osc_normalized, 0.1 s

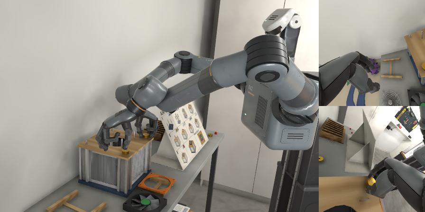R 517 -196 194, 0 0 -100, -91 -40 0, 22, tips 17 27 123, 25 64 125, 6 66 125, -13 40 65. L 640 119 283, 0 0 -100, -100 2 0, 44, tips 17 -16 124, 26 -77 125, 6 -77 124, -13 -40 67. Base. Camera 618 1023 697, -12 -95 -29, -99 11 6

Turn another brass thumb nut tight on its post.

[-0.003, 0.004, -0.002, -0.001, 0.004, -0.326, 0.86, 0.000, 0.008, 0.005, -0.006, -0.008, 0.002, 0.000, -0.009, 0.005, -0.001, 0.004, -0.010, 0.000, 0.000, 0.000, 0.000, 0.000, 0.000, 0.07, 0.000, 0.000, 0.000, 0.000, 0.000, 0.000, 0.000, 0.000, 0.000, 0.000, 0.000, 0.000, 0.000, 0.000, 0.000]
